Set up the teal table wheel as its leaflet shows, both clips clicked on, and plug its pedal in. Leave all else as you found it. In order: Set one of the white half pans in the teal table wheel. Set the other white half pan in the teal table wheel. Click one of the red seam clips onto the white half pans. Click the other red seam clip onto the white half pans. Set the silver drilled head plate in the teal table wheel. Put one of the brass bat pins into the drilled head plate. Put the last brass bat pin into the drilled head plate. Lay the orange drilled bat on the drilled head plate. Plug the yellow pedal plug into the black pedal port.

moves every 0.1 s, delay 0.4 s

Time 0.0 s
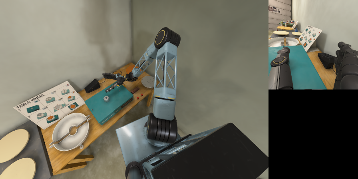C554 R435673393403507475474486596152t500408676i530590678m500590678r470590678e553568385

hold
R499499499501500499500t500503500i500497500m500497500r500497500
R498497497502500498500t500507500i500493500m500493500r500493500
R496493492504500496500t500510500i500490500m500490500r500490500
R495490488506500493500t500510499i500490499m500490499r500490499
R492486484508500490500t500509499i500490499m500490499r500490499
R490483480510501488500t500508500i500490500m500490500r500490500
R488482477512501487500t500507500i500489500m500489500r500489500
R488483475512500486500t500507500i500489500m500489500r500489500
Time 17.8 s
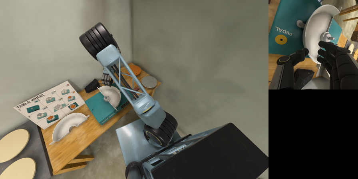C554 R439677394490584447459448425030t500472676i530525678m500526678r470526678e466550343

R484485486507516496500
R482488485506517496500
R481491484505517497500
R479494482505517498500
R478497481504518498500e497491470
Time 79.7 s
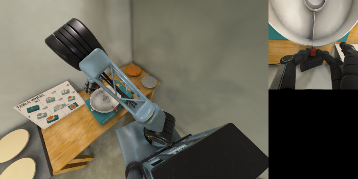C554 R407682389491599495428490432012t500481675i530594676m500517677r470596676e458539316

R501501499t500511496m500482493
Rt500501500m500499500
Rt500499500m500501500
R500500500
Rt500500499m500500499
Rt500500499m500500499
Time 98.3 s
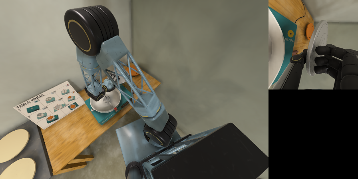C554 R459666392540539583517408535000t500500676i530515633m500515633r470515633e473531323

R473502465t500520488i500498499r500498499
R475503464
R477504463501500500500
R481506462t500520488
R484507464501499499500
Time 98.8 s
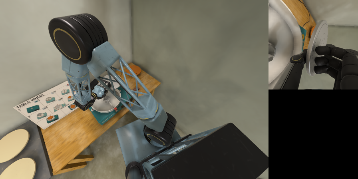C554 R443666374539540583517408536000t500500676i530515633m500515633r470515633e465534316

R487506469t500520488
R490505475
R493502484501500500500t500520488m500498499
R497500491
R499499496
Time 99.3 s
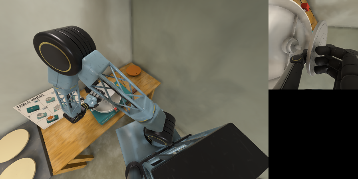C554 R431670354538540583516408536000t500500676i530514632m500515633r470515632e456539309

hold
Rr500497499
Ri500498499
hold
hold
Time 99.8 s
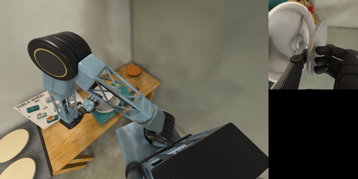C554 R429672348538540583517409537000t500500676i530514633m500515633r470515632e452541306

hold
R501499499501500500500
R501502499m500498498
R502504500500500500500r500498499
R502506500500500500500
R502506500
R502507499501500500500m500499500
R501507499
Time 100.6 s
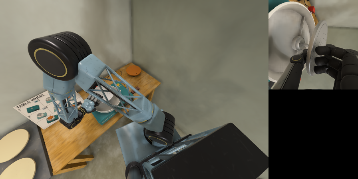C554 R429673348538541583517409537000t500500676i530514632m500514632r470514632e452541306

R501507499i500498499
R500508500
R500508499501500500500
R500507499499500500500
R500506499497500501500m500499501r500499499
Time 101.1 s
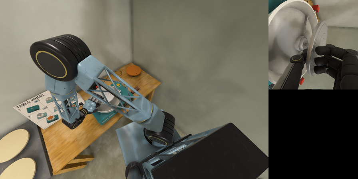C554 R430678348538542582518409538000t500500676i530514632m500514632r470514632e450544307

R501505500494500503500
R501503499492500504500
R500502499490500505500
R500503499490500505500i500499499m500500501r500499499
R500502499491500504500t500516490
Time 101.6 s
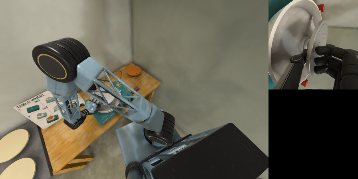C554 R429683348537545581519411541000t500500676i530514632m500514632r470514632e449546309

R501502500493501503500t500514491
R501501500495501502500i500500501m500500502r500500501
R500500500497500501500t500511493
Rt500510494i500500502m500500503r500500502
R501500500t500509494
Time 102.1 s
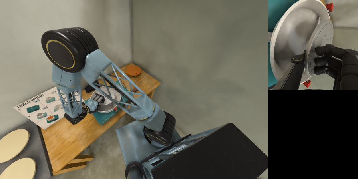C554 R429686348533562571526421556000t500506674i530514631m500514631r470514631e457540314

Rt500508495i500500503m500500504r500500503
Rt500507496
Rt500506496
R501499501499500501500t500505497i500500503m500501504r500500503
Rt500504498i500501504
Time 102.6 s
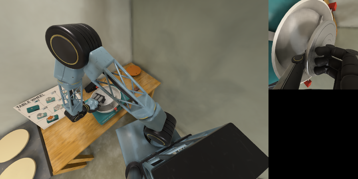C554 R429686348532566568528425560000t500508672i530514630m500514631r470514630e459539316

Rt500503498r500501503
R500501500t500502499r500501503
R500500499498500501500t500501499m500500503
R499499496497500501500t500499500
R497499492494500502500t500499500i500500502r500500502
R494499488492500504500t500498501m500499501
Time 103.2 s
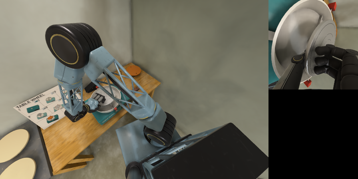C554 R429686347531566568528425560000t500506673i530514632m500515633r470514632e459538316

R493497484489500505500t500499501i500499500r500499500
R492497483487500506500t500499501i500499499m500499499r500499498
R493497484485501507500t500498501i500499498m500499498
R493496485485501507500t500498501m500500497r500500498
R493493485487500506500
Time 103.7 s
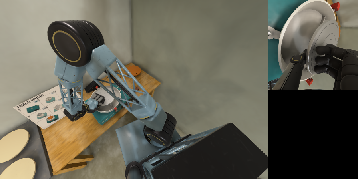C554 R428686344529572563530430565000t500503674i530515635m500515635r470515635e462536317

R493490486489500505500i500500499
R495485488492500503500
R497478493495500502500
R499472497496500501500
R500469499497500501500
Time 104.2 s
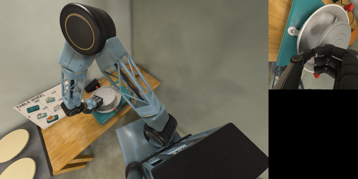C554 R423684335520587544537451579000t500501676i530514633m500514632r470514632e474529320

R501472500
R500477500499501500500
R499485501
R500491501499500500500
R501496500
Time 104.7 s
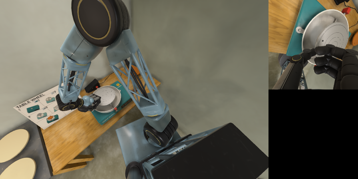C554 R422672331516592536538461583000t500500676i530514632m500514632r470514632e486522318

hold
hold
Rt500499501i500501501m500500501r500500501
Rt500487505i500508516m500504513r500508516
Rt500458510i500540539m500524537r500540540
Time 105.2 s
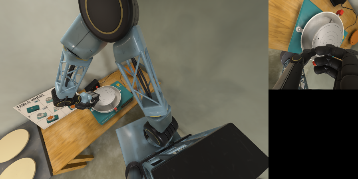C554 R422664331516593534539462584000t500500676i530514632m500514632r470514632e491518316

Rt500432506i500582536m500556545r500582536
Rt500423497i500595511m500568531r500595511
Rt500442492i500573487m500549511r500572487
Rt500464490r500536482
Ri500513490m500509498r500513490
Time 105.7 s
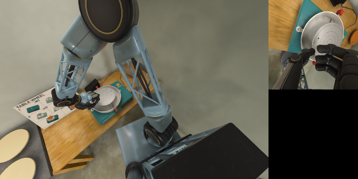C554 R422665331516592534539462584008t500488681i530524651m500520648r470523651e491518316

hold
R500499501t500498499m500501499
R501499504500500501500t500504499m500495499
R503499508501499502500t500507500m500491500
R505499515502497503500t500510500m500490500
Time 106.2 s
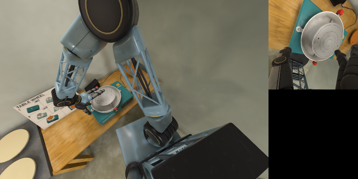C554 R422665331516592534539462584152t500411677i530623659m500587679r470622659e491518316

R506498521502496504500t500510500m500490500
R507497526503496506500t500509500m500490500
R508497528503496506500t500508499m500489499
R508496529503495506500t500506499m500489499
R509497530503495506500t500506500m500489500
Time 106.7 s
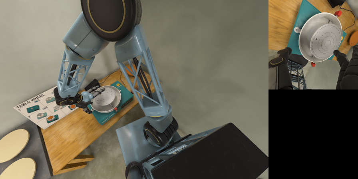C554 R423664335513592536538462584142t500415676i530625657m500580678r470624657e493517316

R509497530503495507500t500507500m500489500
R509497529504495507500t500508500m500489501
R508496530504495506500t500509500m500489500
R508496530503495506500t500509500m500488499
R509497530503496506500t500509500m500488494
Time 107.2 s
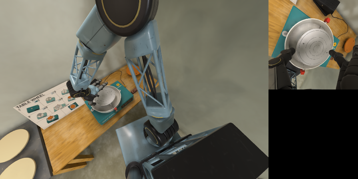C554 R427663350500591541535461585114t500427676i530625657m500564678r470624657e503513314

R509497529504496507500t500509500m500488489
R508497529504495507500t500510500m500489485
R508497530503495506500t500510500m500490488
R508497530503495506500t500509498m500491492
R508497529504496506500t500510493m500490497
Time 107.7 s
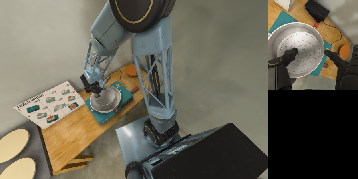C554 R431661367486588546532460586085t500438676i530625657m500546676r470624657e510511313

R509497527503496506500t500511489m500494499
R510497526502495506500t500511485m500495500
R514497524502495505500t500510487m500495500
R517498521502496503500t500510492
R519498518502496502500t500508497
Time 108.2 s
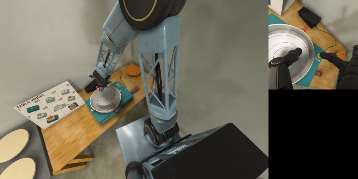C554 R435660383472583549528458586055t500452674i530625657m500529660r470624657e514510314

R522498515501496501500t500506500
R526499513500497500500t500505500
R528499510499497499500t500506500
R528500510499496499500t500503499i500499501m500496498r500500501
R530499510500496499500t500499500i500500501m500499500r500501500
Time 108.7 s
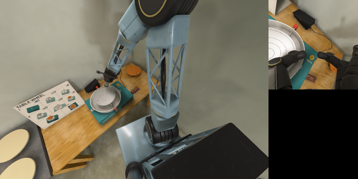C554 R443659395463579549524457587031t500468657i530625657m500522660r470624657e524511321

R530500510499497499500t500502500
R529500510499497499500t500503499i500499501m500497499r500498501
R528501509499496498500t500501500i500499500m500501500r500499500
R528503509498496498500t500502500i500501499r500502498
R525506507498497497500i500504497
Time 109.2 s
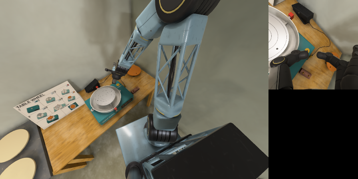C554 R458658400461580546517458589023t500474657i530625657m500520659r470625657e537511323

R523511505497497496500i500503497r500505496
R520515502496497495500i500502498m500501501r500505496
R519519501495497494500i500501499r500503497
R516523500495496493500r500501499
R514525499494496492500r500501499
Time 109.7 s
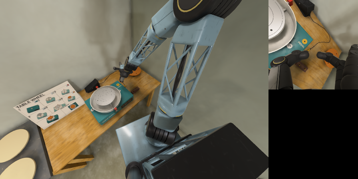C554 R473660405461583541510460591022t500475658i530622659m500521659r470621660e548512324

R514526498494497492500
R514526497494497492500
R514527497494497492500
R513527497494497492500
R513527497494497492500
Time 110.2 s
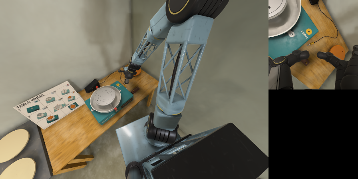C554 R483671405468590530499468595022t500476658i530624657m500522660r470623659e543514330

R514527497495497492500
R514527498494496491500
R513526498494496491500
R513526497494497492500
R514527497494497492500
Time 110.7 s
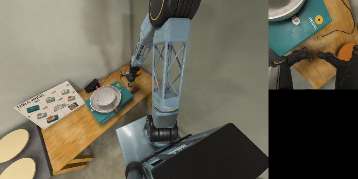C554 R491686404479596518490479597022t500476658i530624657m500522660r470623659e531519340

R513524498495497493500
R510520498496497494500
R507514498497498495500
R504509499498499497500
R502505500
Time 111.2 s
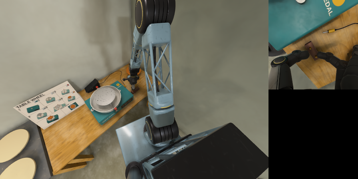C554 R498700402493600506481493598022t500476658i530624657m500522660r470623659e519528350

R501502500500499499500
hold
R499500499500500500500
hold
hold
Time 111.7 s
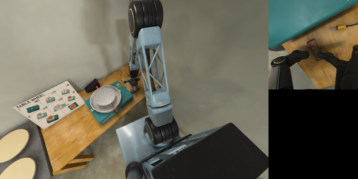C554 R502708401499600501478499597022t500476658i530624657m500522660r470623659e514533355

R500500500
hold
hold
hold
R500502500
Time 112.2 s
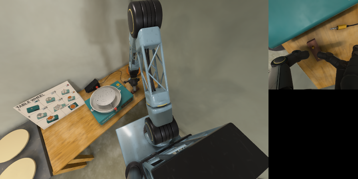C554 R502708401500600501477499597022t500476658i530624657m500522660r470623659e513533355

R500504500
R500507501
R500509501
R500511501
R500511501
R500511500
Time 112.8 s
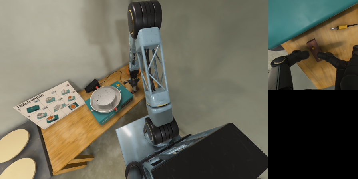C554 R502709401500600501477499597022t500476658i530624657m500522660r470623659e513534356

R500511500500499500500
R500510500
R500509500
R500508500
R500507500
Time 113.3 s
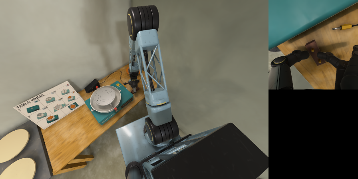C554 R502715402500600500477500597022t500476658i530624657m500522660r470623659e512538360

R500505500
R500504500
hold
hold
Rt500502500m500498500r500502498
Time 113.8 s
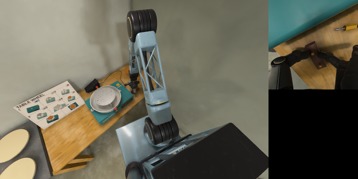C554 R502720402500600500476500597022t500476658i530624657m500522660r470623659e511541363

Rt500505500m500495500
Rm500495500
Rt500504500m500495500
Rt500503500m500495500
Rt500503500m500495500
Rt500503500m500495500
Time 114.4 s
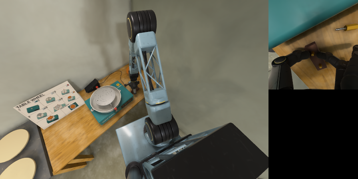C554 R502720402500600500476500597017t500479658i530624657m500519660r470623659e511542364

Rt500499499m500499499
Rt500501499i500498502m500497498r500501499
Rt500503498i500493506m500494496r500497502
Rt500504498m500493496r500493506
Ri500492506r500492506
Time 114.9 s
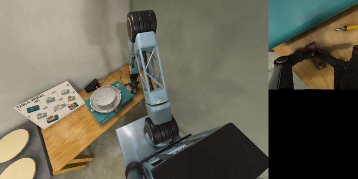C554 R502720402500600500476500597008t500482658i530624657m500513661r470622659e511542364

Rt500505498i500492506r500494505
Ri500492506r500495504
Ri500492505m500493498r500494504
R500499500i500492505r500496503
R500498500i500492505m500493497
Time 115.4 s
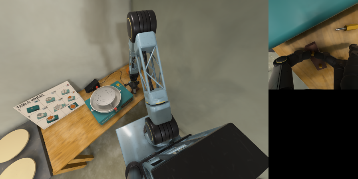C554 R502720402500600500476500597007t500482658i530616664m500512659r470613666e511542364

R500496500i500492505
R500492500i500492504
R500489500
R500487500
R498484499501500500500i500496501
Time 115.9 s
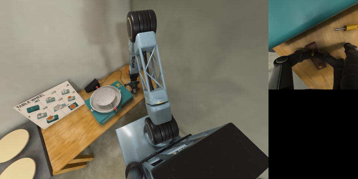C554 R502720402500600500476500597006t500482658i530605672m500512660r470606671e511542364

R496476497502500501500
R493467495504500502500
R491459494505500503500
R489455493506500504500
R488453493507500504500
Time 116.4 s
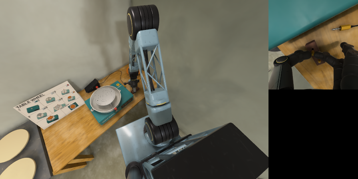C554 R501713401500600501476499597006t500482658i530596676m500512660r470607671e512537359

R487453492507500504500
R483458490505500503500
R480464488504500503500
R474472486
R469479484
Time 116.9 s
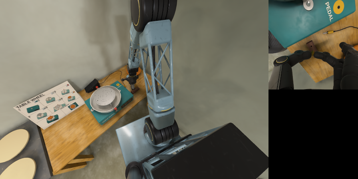C554 R496689398493599513477486596006t500482658i530594676m500512660r470607671e517521339

R463488481498500499500
R459494479496500498500
R456498478495500497500
R456500478494500497500
R457500479494500497500
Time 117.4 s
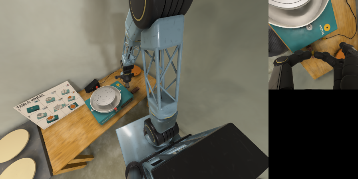C554 R482673391490598518478480595006t500482658i530594676m500512660r470607671e518511319

R461500480493500496500
R467500483493500496500
R474500487495500498500
R484500492496500499500
R491499495497499499500
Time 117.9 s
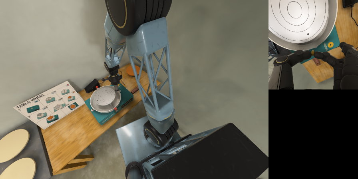C554 R459672379496600508477491597006t500482658i530594676m500512660r470607671e505513315

R495500498
hold
hold
hold
hold
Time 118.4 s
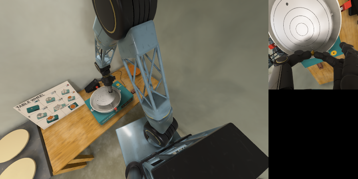C554 R449672373500600500476500597006t500482658i530594676m500512660r470607671e498515316

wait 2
R500500500499500500500
R499501500498500500500
R498503500496500500500
R498504499494500500500
R499504500495501500500
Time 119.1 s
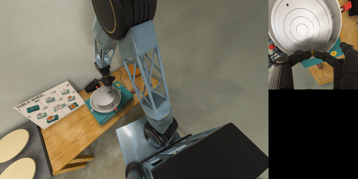C554 R448672373500600500476500597006t500482658i530594676m500512660r470607671e498516317

R501504500
R501503500499500500500
R502503500
R502503501
R501504501
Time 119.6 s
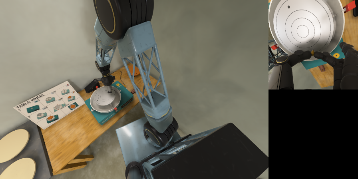C554 R448674373500600493477507597006t500482658i530594676m500512660r470607671e497518321

R500504500
R500504500
R500505500
R500505500
R500505500
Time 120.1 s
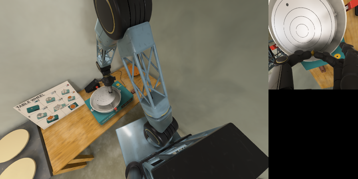C554 R448676373500600492477508597006t500482658i530594676m500512660r470607671e496518322

R501503499
hold
R500500500
hold
hold
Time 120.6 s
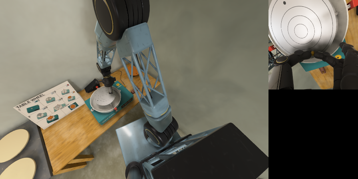C554 R448679373500600492477508597006t500482658i530594676m500512660r470607671e495520324

hold
R500501500t500503499m500497499
Rt500500499m500499500
Rt500499500m500501500
hold
Rt500498500m500501499
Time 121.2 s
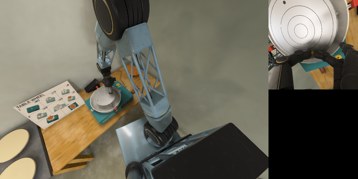C554 R448679373500600492477508597006t500482658i530594676m500512660r470607671e495520324

Ri500502499m500502500r500501499
Rt500495500i500504498m500506500r500502499
Rt500494500i500514493m500508500r500507495
Rt500496500i500522488r500515489
Ri500520488r500512491
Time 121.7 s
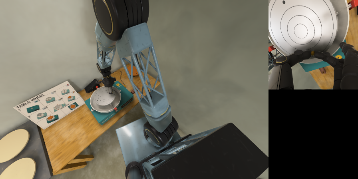C554 R448679373500600492477508597009t500481658i530594676m500513660r470607671e495520324

Ri500515489r500511491
R501497500i500509492
R501494500i500506495r500505496
R503490501501500500500i500504497
R505489503
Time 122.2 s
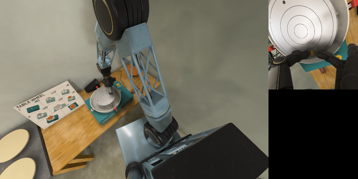C554 R448679373500600492477508597022t500476658i530616664m500521660r470619662e495520324

R512493507502500501500r500502498
R519500511504500502500
R527507515506500502500
R532511519507500503500
R537514521508500503500
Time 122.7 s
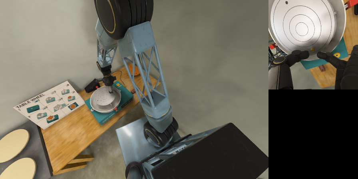C554 R450675374500600493477506597023t500476658i530625657m500521660r470623659e497518322

R540515523509500503500r500503497
R540516523509501503500
R540517523508501503500
R539518523505500502500
R538520522503500501500
